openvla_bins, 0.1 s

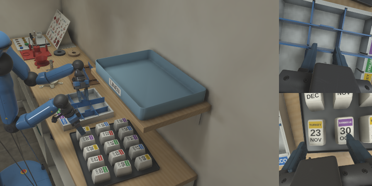R -340 195 1575, 28 69 67, 50 49 -71, 94. L -368 41 1825, 13 98 16, -86 19 -47, 39. Base. Camera 1141, 6 -84 -54

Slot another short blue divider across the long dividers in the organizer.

128 128 128 128 128 128 255 129 128 130 129 128 126 85 128 128 128
